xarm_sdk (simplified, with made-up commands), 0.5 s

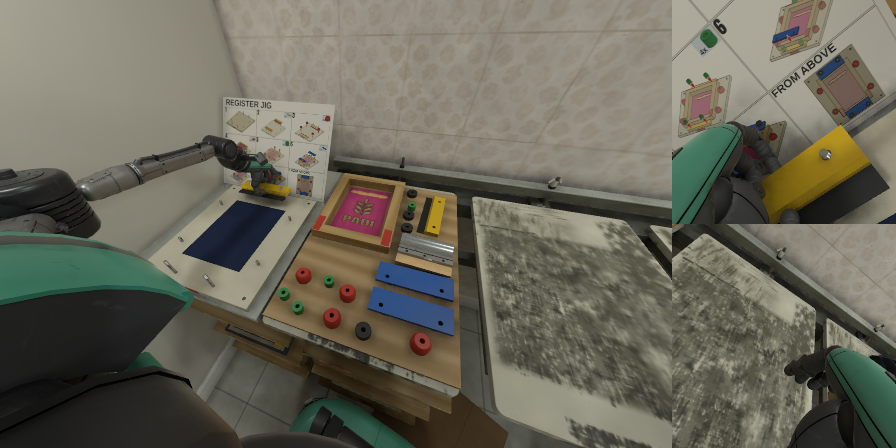R 451 -325 959, 0 0 -100, 100 0 0, 96, tips 15 -12 123, 21 106 124, 4 106 125, -13 107 122, -28 104 102. L 528 591 846, -3 -1 -100, -99 -16 3, 20, tips 17 -23 107, 17 -70 108, 6 -45 63, -10 -43 56, -22 -41 51. Base. Head 30 38. Camera 119 71 1287, 60 38 -71, 49 -87 -4
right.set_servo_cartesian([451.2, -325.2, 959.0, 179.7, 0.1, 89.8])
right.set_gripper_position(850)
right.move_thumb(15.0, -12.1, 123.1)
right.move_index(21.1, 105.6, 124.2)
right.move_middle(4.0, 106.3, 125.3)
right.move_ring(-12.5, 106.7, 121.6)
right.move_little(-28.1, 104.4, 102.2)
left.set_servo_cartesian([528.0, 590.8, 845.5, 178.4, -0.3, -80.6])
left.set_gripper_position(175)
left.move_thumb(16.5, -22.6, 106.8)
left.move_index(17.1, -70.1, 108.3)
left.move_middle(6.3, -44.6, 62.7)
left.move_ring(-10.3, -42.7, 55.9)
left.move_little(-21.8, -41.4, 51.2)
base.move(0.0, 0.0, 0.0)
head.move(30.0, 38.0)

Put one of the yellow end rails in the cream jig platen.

right.set_servo_cartesian([451.1, -325.0, 959.0, 179.7, 0.1, 89.8])
right.move_thumb(14.9, -12.0, 123.1)
left.set_servo_cartesian([527.7, 590.3, 832.1, 178.4, -0.3, -80.6])
left.set_gripper_position(44)
left.move_thumb(17.4, -34.0, 102.7)
left.move_index(18.7, -57.7, 103.4)
left.move_middle(6.3, -44.6, 62.6)
left.move_ring(-10.6, -42.2, 56.2)
left.move_little(-21.1, -40.6, 51.8)
base.move(-0.1, 0.0, 0.0)
